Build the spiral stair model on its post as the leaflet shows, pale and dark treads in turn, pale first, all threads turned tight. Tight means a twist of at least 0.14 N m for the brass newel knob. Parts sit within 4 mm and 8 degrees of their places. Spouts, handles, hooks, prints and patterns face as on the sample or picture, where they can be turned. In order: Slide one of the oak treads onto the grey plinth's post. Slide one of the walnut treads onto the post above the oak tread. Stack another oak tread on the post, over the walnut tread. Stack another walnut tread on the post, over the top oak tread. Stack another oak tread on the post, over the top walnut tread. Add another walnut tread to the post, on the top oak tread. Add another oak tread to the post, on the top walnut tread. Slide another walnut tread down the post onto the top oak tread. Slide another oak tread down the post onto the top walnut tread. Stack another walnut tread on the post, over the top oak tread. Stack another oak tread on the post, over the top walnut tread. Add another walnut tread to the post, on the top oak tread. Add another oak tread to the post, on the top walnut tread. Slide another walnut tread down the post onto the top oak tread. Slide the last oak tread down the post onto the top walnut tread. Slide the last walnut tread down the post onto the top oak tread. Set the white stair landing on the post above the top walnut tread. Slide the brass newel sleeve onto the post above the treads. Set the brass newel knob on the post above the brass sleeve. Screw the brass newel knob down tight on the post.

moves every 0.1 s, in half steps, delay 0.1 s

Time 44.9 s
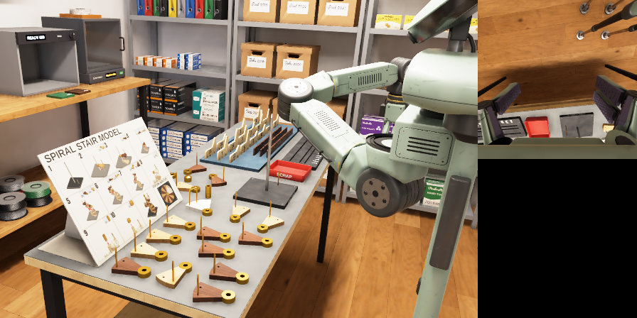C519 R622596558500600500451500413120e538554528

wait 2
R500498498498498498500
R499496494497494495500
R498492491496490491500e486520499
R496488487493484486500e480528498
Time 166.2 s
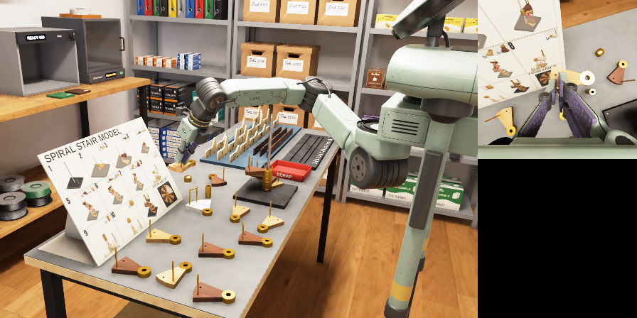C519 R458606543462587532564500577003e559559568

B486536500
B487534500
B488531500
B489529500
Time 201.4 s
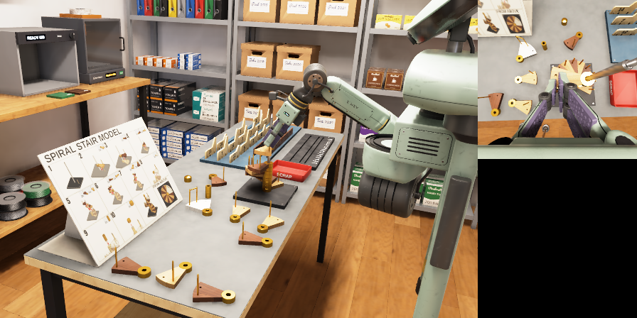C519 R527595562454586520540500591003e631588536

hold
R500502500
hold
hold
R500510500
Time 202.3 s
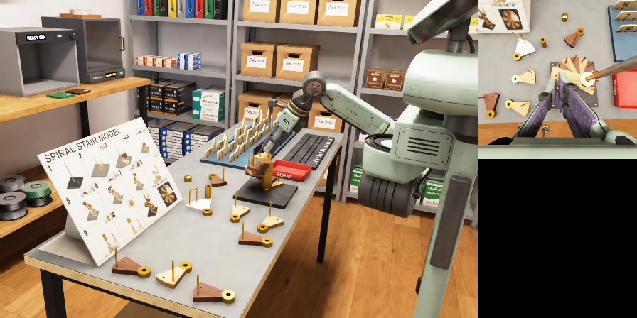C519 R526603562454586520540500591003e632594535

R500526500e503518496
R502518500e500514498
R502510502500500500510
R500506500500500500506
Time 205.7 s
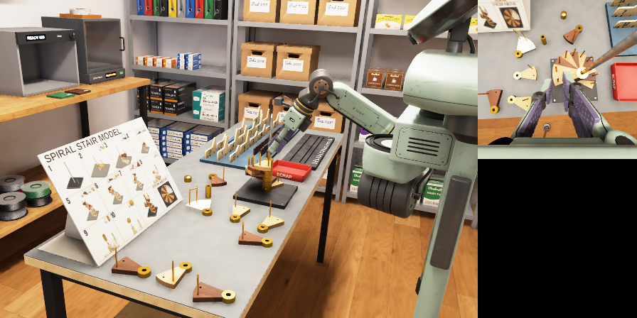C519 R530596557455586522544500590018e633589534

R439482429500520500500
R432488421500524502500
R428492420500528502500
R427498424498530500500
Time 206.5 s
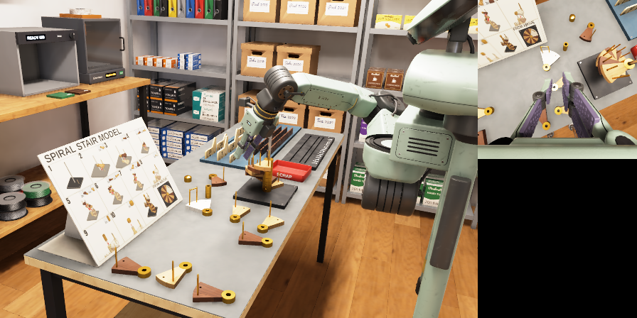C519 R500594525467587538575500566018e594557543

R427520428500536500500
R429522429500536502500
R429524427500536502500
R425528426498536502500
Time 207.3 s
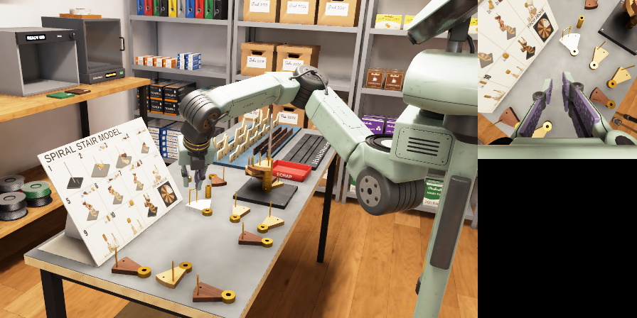C519 R468605493492587549599500517018e536547523

R429534427500534500500
R429534427500532502500
R429534427500532502500
R429534427500532502500
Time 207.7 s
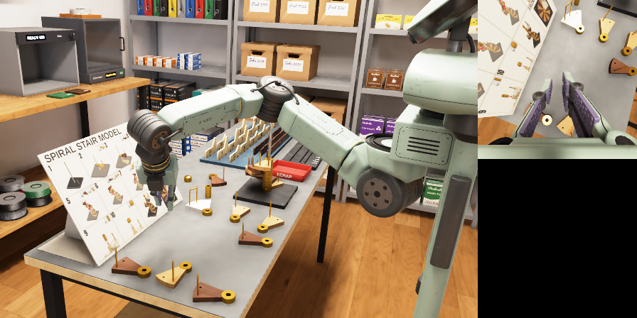C519 R452612478505586550600499490018e514554504

R429534429500530502500
R431532429500526502500e442532391
R432528429498524502500e452530382
R441522439500522502500e465530387
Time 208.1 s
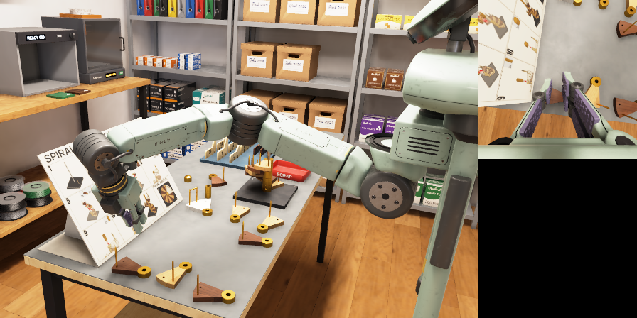C519 R437619462517586548595499468018e500562480

R453520452500516502500e477528402
R467514469500510502500
R483510484500506502500
hold
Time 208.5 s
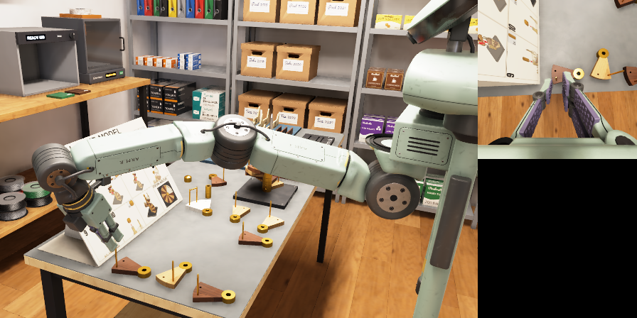C519 R428623453522586546590500457018e496568463

R498502500
hold
hold
hold
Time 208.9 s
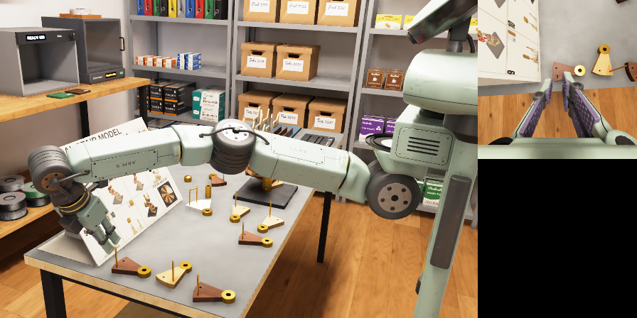C519 R428623453522586545590500457018e496568463

R503510507
R506524511498502500500
R509540518
R510546522500500500500
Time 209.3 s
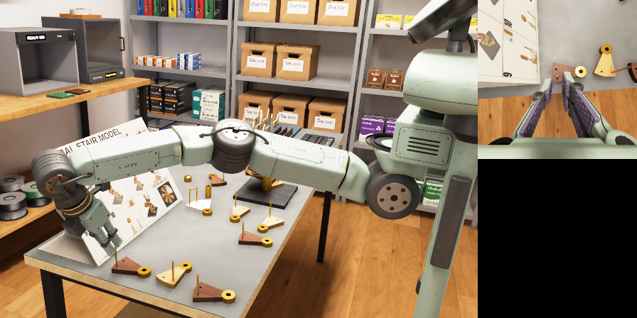C519 R429628455522587544590500456018e496569467

R512542523
R509534518
R506524511
R504516509
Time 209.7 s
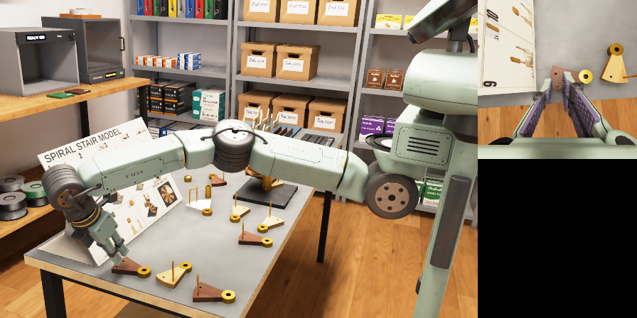C519 R431636459522587545590500456018e497571473

R501508504
hold
hold
R500498500500500500482
hold
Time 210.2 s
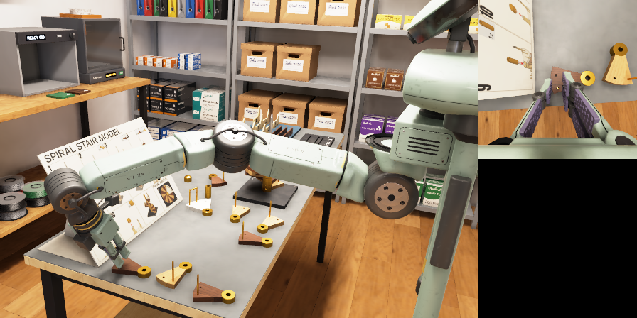C519 R431637459522587545590500456018e497572473

hold
hold
hold
hold
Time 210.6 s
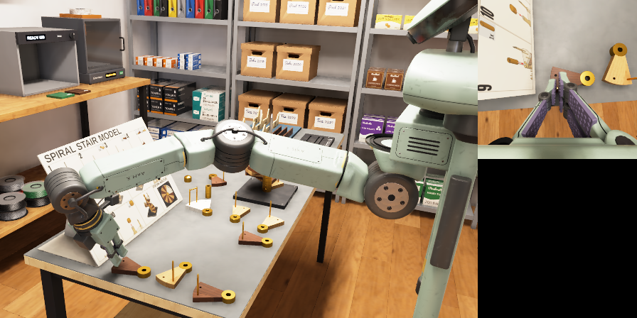C519 R431637459522587545590500456003e497571473

hold
hold
R500488500
R502476500500498500500
R503474505500490500500
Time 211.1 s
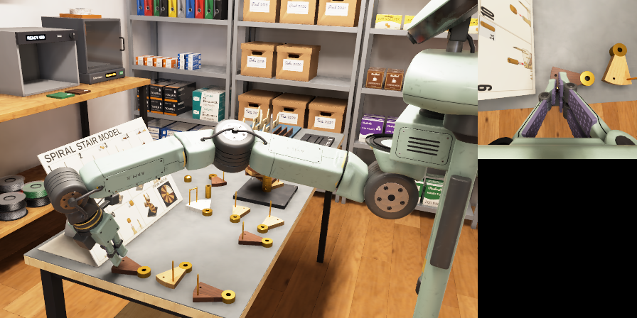C519 R431635459522587545590500456003e497570474

R508480512500482500500
R519484526500474500500
R533482541500466498500
R546476556498464498500
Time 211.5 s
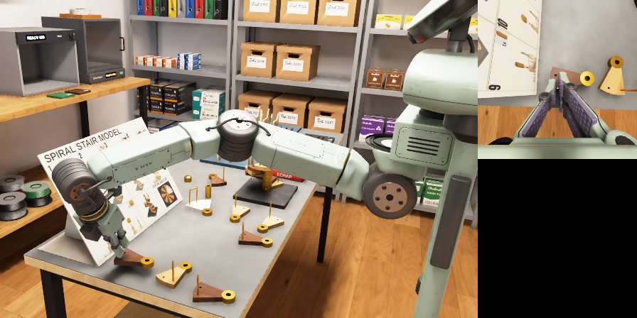C519 R434631463514587548596501471003e502563485

R554472566498462498500
R561470571500462498500
R565468572500464498500e576466601
R567466573498464498500e582492608
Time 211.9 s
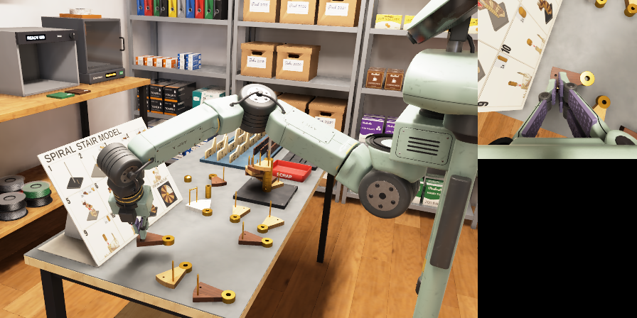C519 R446625478500586550600501500003e516552506

R568462577498464498500e593498606
R569458575500464498500e599504597
R569456575502464498500e605508588
R567456573500464498500e616498574
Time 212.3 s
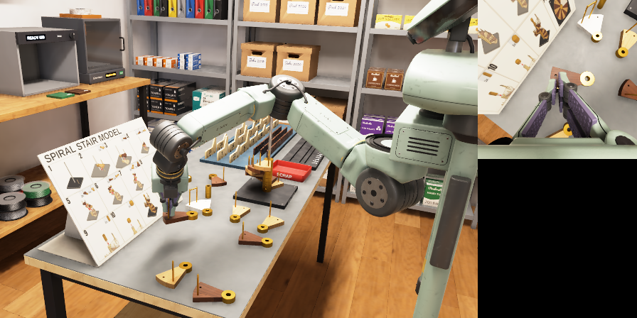C519 R461616494485587548596501528003e539552528

R566454570500464498500e622496563
R568450571500464498500e624524563
R568448571500464498500e626534554
R566446570500464498500e631530540
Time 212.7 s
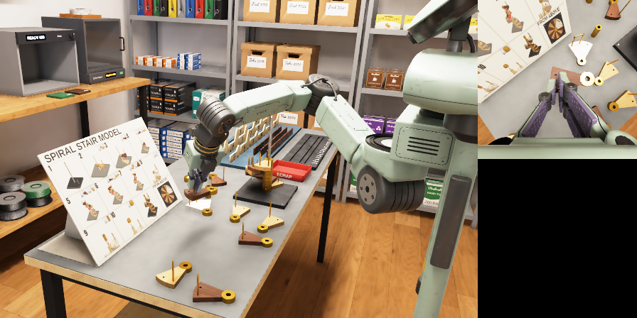C519 R476606509473587542585500553003e566556541

R564444566500464500500
R562442565500464500500
R560442565500464498500e618516501
R561440563500464498500
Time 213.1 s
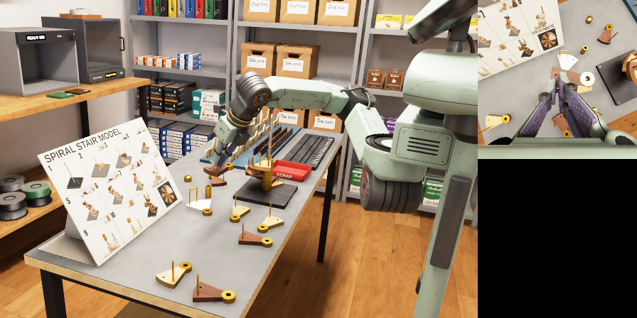C519 R489595521463587534569501572003e588560545

R563434564502462498500
R561434563502462500500
R557436560500464500500
R559436561500464498500
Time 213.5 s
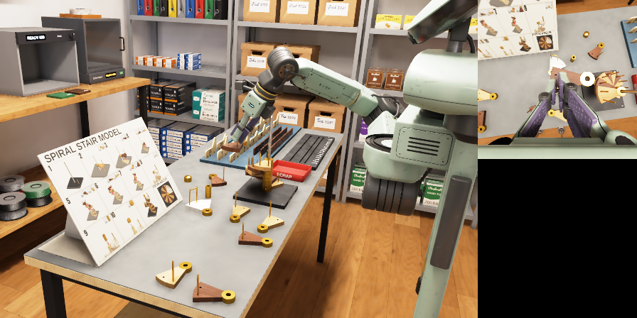C519 R504579537454586521543501590003e611568542

R558436558500464498500
R557438560502466498500
R558442558502468500500e529486485
R553454551500472500500e535474480
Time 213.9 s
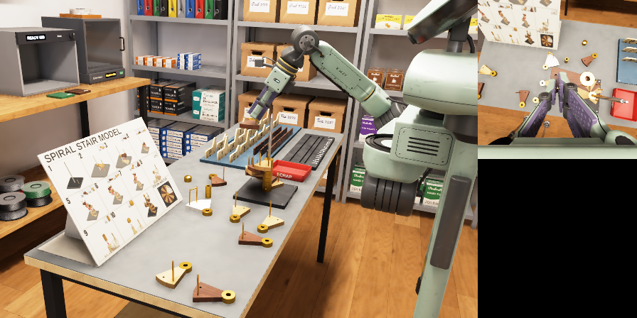C519 R517565550451587509518501598003e618569540

R547466542502476500500e531468480
R531484529502484498500e521480486
R519494518502492498500
R509498508500496500500
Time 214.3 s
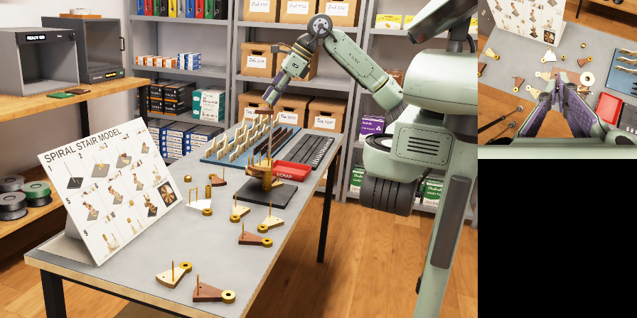C519 R526559558450587501503500600003e622565537

R504498503500498500500
hold
hold
hold
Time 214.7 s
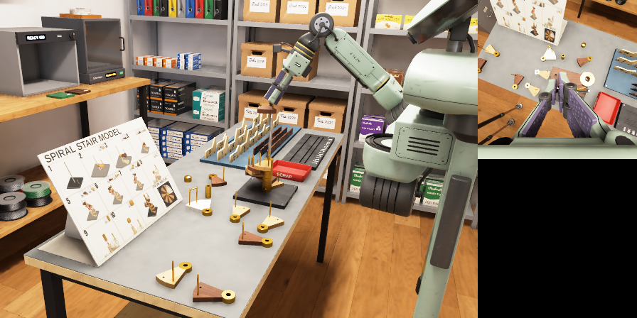C519 R527559559450587500501500600003e622565538

R509504504
R518508510
R527512516502498500500e529508487
R531518516e536500481
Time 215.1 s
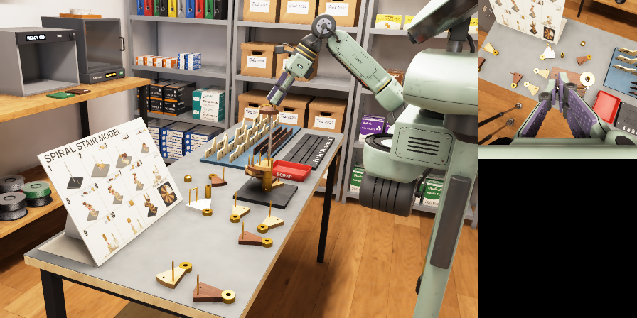C519 R530561560450587501501500600003e625566536

R524522511e530500484
R511524506e518512493
R502522502e511516498
R500520500e506512499
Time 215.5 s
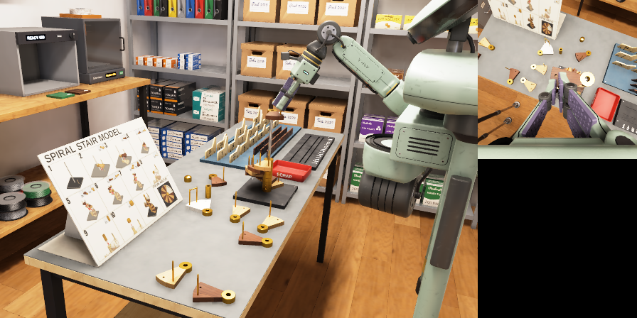C519 R533566562450587501500499600003e630568534

R502516500e506512499
R502512502e506512499
R500506500e502506500
R500502500
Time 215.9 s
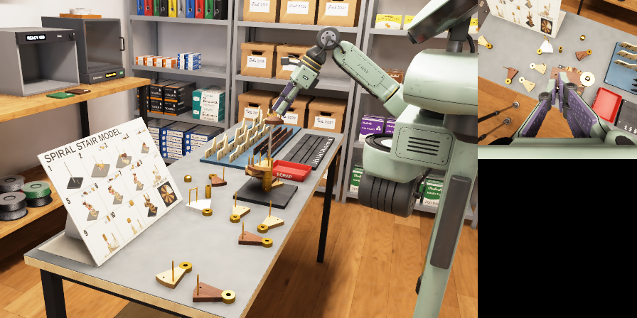C519 R533569562450587501501500600003e630570534

hold
hold
R500512500
R500528500
R500550500
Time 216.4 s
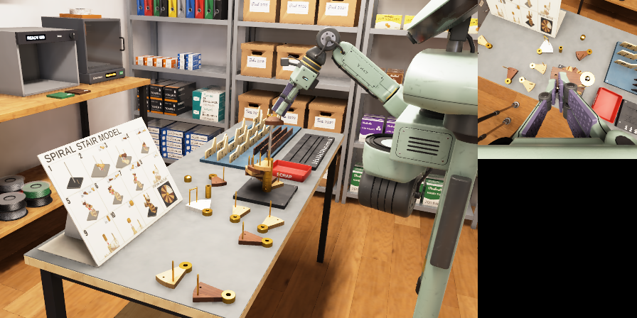C519 R533571562450587501501500600003e631572534

R500566500
R500570500
R500562500
R500542500
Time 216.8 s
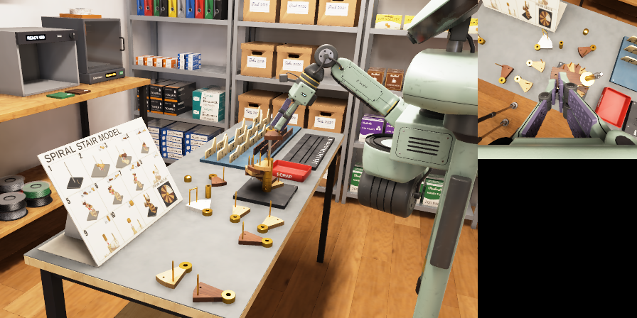C519 R533584562450587501501500600003e634581533

R500524500
R500512500
hold
hold
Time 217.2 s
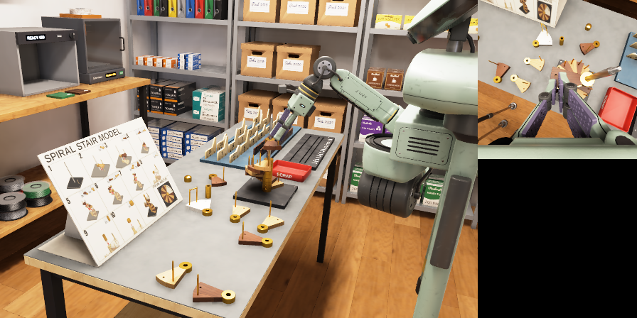C519 R533590562450587501501500600003e635584533

hold
R502502498
R502506498500498500500
R502508500
R502510500
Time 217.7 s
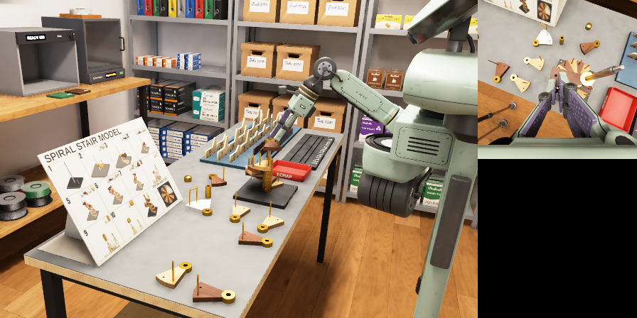C519 R533590562450587501500499600003e635584533

R500510500
R500510500
R500506500
hold
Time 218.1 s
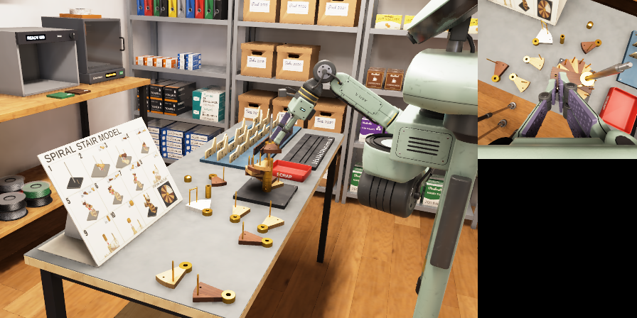C519 R533592562450587500500500600003e636586533

hold
R500510500
R500520500
R500532500
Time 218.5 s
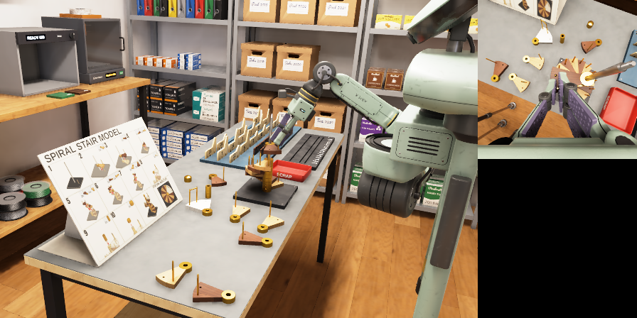C519 R533594562450587500500500600003e636587533

R500538500502502500500
R500534500
R500526500
R500518500
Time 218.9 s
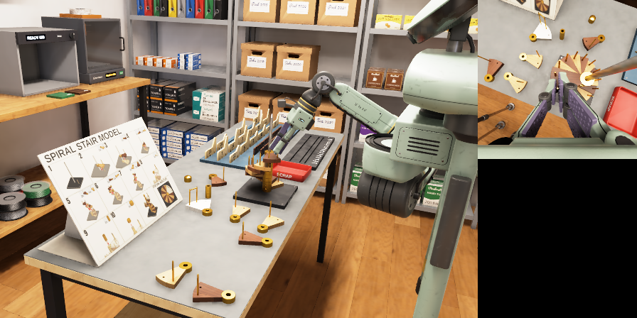C519 R533602562450587501501499600003e638592531

R502512502500500500510
R502506502500500500506
hold
hold
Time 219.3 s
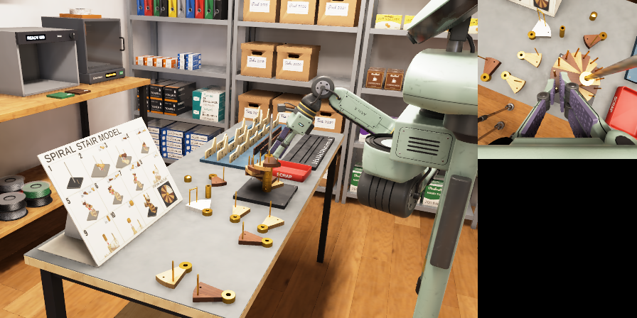C519 R534604562450587501501499600012e638593531

hold
hold
R506488499
R515474499500500500506
R523458498
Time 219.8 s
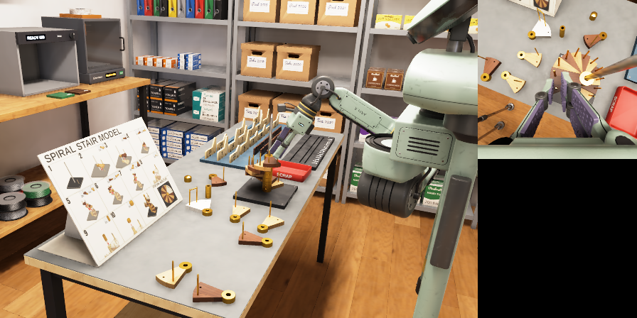C519 R534602562450587501501499600012e638592531

R525452497498502500500
R510450482500510500500
R487456463500516500500
R461470441500516500500
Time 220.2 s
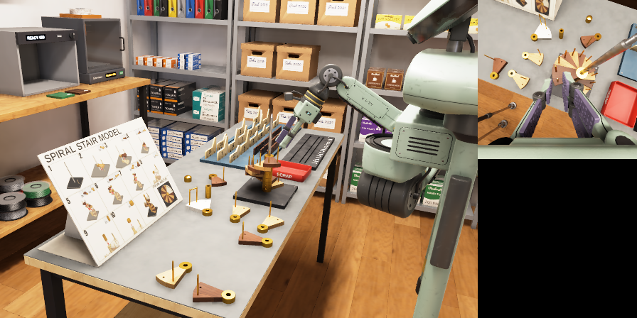C519 R537592559450587504506499600018e640585530

R441484427500514502500
R434500420500512500500
R431512415498510500500
R435520418498508502500
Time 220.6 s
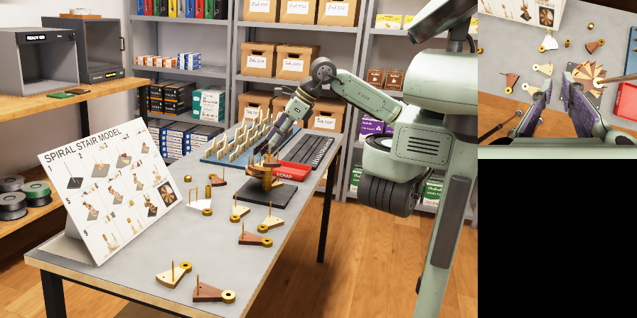C519 R525590543451587509516499599018e634576533

R437524418500508502500
R441528417500510500500
R442532413500510500500
R445534416500510502500
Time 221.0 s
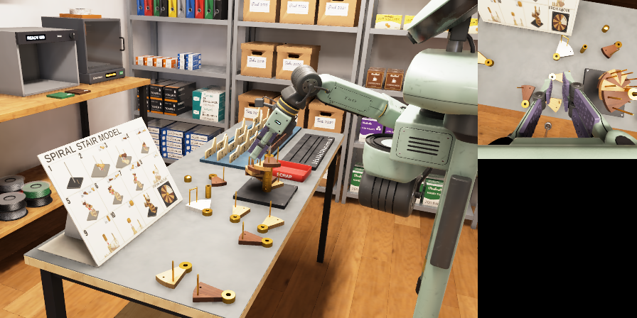C519 R511595525452587512523499597018e623568538

R446534414498510502500
R448534412498510502500
R451534411500510502500
R455534409500510500500e386464510
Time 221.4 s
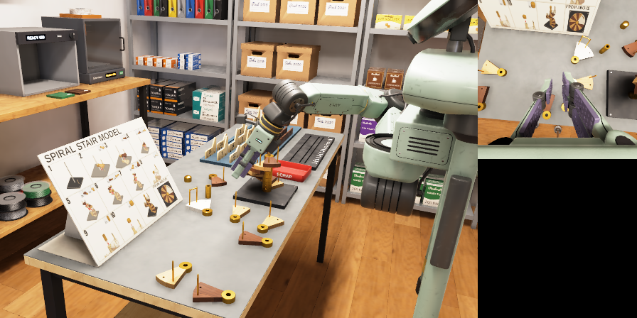C519 R500603507453587516531500595018e604557541

R455532407500512500500e365486512
R455530409500512502500e352508507
R456530405498512502500e347506492
R460530406498514500500e345512479
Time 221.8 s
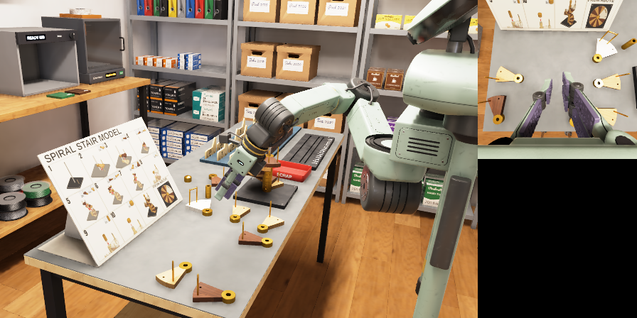C519 R490610487454587520539499592018e573555542

R460530404500514500500e347504461
R460528402500514500500e349512448
R462526403500514502500e358520437
R464526403500514502500e372514426
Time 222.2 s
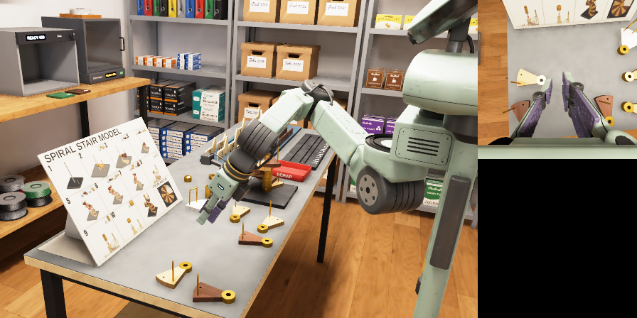C519 R481616466457587525549499587018e540558531

R467526410500514500500
R473520421500512500500
R478516436498510500500
R485512460498508502500
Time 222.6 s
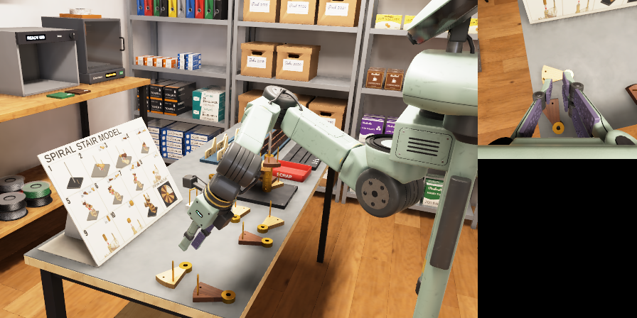C519 R474621447459587529557499582018e521558515

R490510478498506502500
R496506491
R498502498500500500500
R500500500
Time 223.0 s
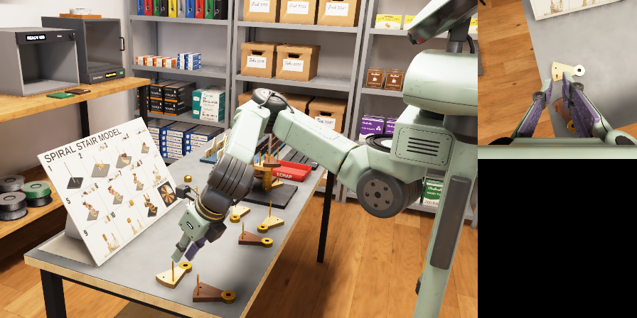C519 R472623443460587530560500580018e518559512

hold
hold
R495510503
R490522508
R483538513
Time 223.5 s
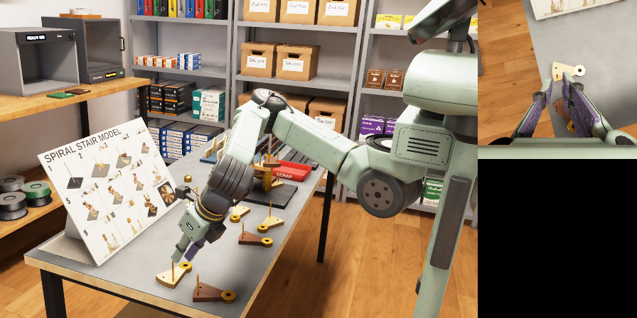C519 R471625444460587530560500580018e517560512

R478548516
R481544515
R485534511
R490522508
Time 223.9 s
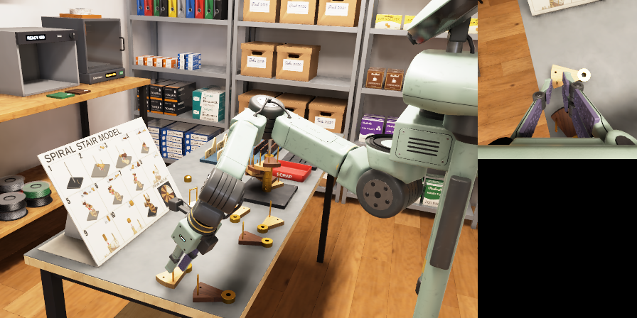C519 R467634447460587530560500580018e517565514

R493516505
R495508503
hold
hold
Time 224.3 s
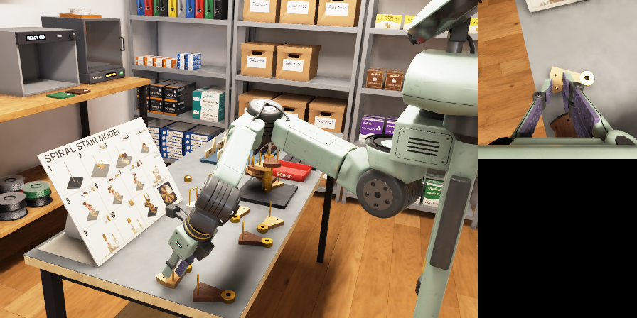C519 R466637448460587530560500580018e517566514

R500500498500500500482
hold
R500500500
hold
